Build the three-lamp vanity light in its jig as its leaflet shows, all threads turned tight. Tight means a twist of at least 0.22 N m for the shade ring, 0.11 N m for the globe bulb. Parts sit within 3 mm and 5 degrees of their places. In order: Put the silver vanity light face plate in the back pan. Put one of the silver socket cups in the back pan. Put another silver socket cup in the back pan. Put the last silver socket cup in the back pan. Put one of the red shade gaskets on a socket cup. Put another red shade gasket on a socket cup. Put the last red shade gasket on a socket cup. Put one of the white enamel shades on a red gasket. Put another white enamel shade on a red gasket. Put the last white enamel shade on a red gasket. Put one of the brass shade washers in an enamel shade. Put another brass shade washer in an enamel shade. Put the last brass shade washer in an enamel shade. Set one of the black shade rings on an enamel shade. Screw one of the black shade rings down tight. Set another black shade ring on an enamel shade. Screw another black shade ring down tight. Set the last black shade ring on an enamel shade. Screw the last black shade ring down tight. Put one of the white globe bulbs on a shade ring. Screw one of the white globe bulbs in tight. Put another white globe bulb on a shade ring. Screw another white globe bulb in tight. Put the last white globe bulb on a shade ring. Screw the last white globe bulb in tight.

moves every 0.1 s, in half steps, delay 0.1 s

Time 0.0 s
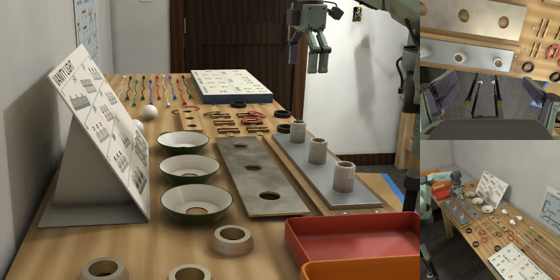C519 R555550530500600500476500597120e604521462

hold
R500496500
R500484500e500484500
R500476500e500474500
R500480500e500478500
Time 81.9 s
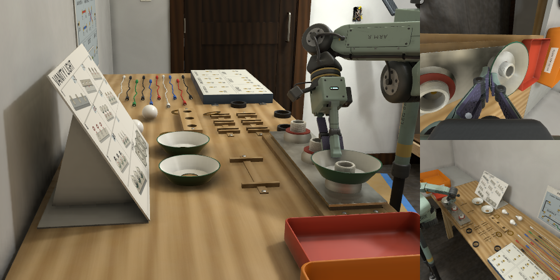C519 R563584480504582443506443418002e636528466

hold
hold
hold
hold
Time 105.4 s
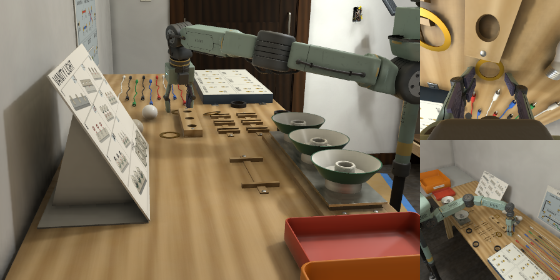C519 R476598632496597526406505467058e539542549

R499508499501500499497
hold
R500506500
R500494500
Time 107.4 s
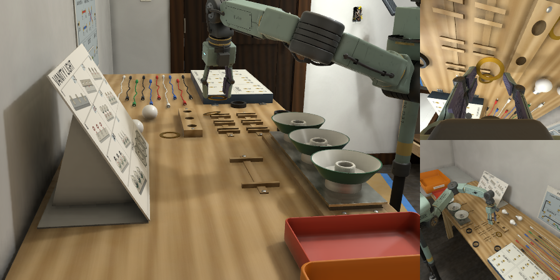C519 R508578596496596526405504471054e555530506

R587476403
R585476405500504497500
R584476406
R583478407499504499500
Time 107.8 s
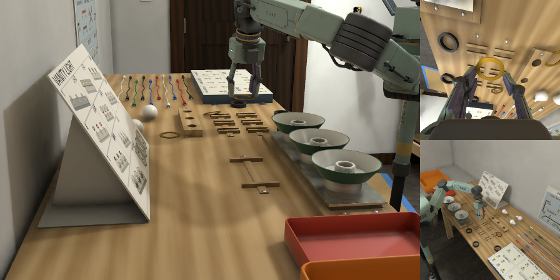C519 R526572575497596527404504472054e572529485

R583484405
R578494409500504497500
R574502413500504497500e603524449
R566508425e598520461
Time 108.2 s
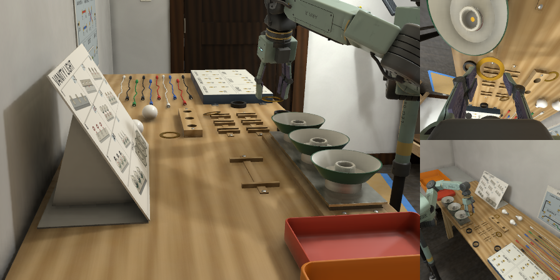C519 R543570556497596527403504475054e593534471

R556512438
R544520451500502497500
R530526462
R518524478
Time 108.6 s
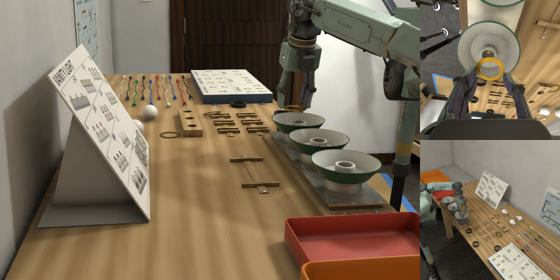C519 R553573543498596527403504476054e612539463

R508520488
R501514496
hold
R500502500
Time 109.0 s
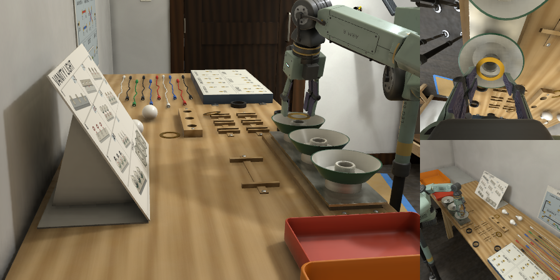C519 R555577541498596527403505476054e616543462

hold
hold
R500510500
R500518500
R500520500
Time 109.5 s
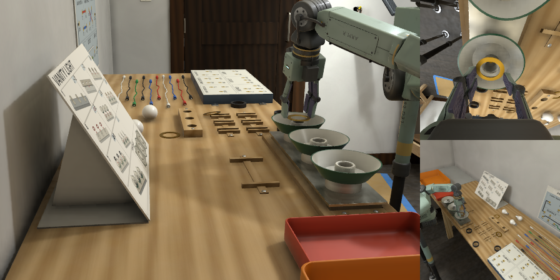C519 R555578541498596527403505476054e616544462

R500518500
R500520500
R500524500
R501518499
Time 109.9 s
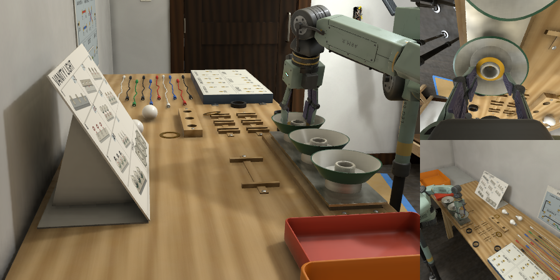C519 R555583541498596527403505476054e616546461

R501512499
hold
hold
hold
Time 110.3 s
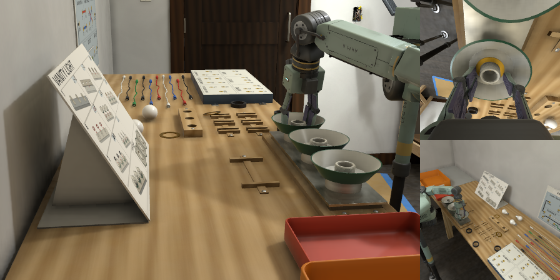C519 R555585541498596527403505476054e617548461

R500500500500500500505
hold
hold
hold
hold
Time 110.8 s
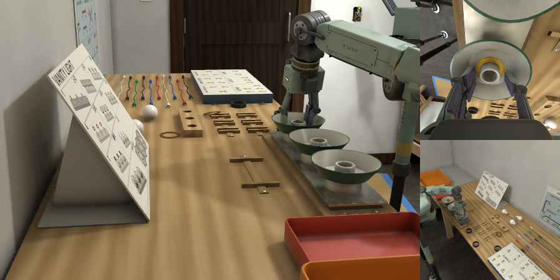C519 R555585541498596527403505476060e617548461

hold
R494472506
R488444519500500500503
R470438546493494496500
R451446572488486492500
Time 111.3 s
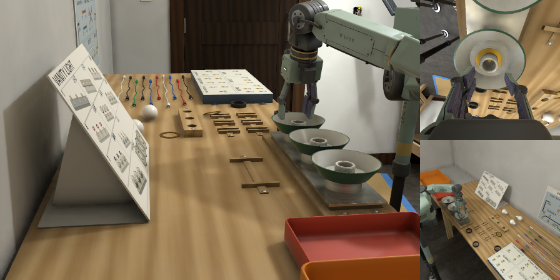C519 R553577544498597526403505475062e614544462

R439464591486484492500
R436484596486484492500e369444577
R433504599486482492500e362478584
R432520601486482492500e365498592
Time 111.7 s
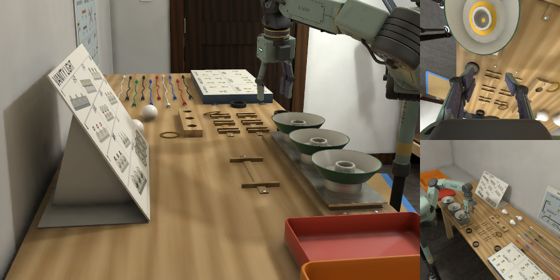C519 R541571563503599516407508464063e589527475

R432526598486482495500e384496599
R433524599484482496500e389510607
R433526599484482496500e402514614
R433528599486482495500
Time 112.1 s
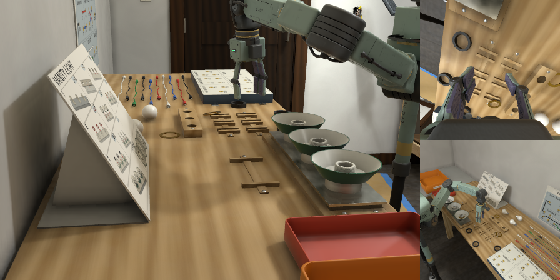C519 R526575584507600505413508451063e563526497

R433528596486482495500
R434526595486482495500
R437526589486484498500
R443524583487486496500
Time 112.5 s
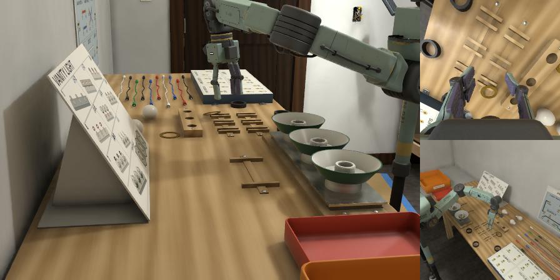C519 R512580605512599495421507439063e547527525

R451522572489488497500
R456522561490488499500e488512602
R468528542493490499500
R481532526496494499500
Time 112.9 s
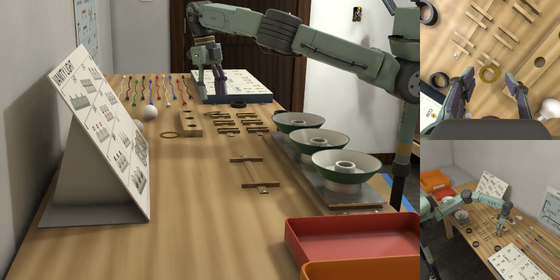C519 R502584620516598488427504432063e542531550

R489532512
R497522503
R501514499
R501508499
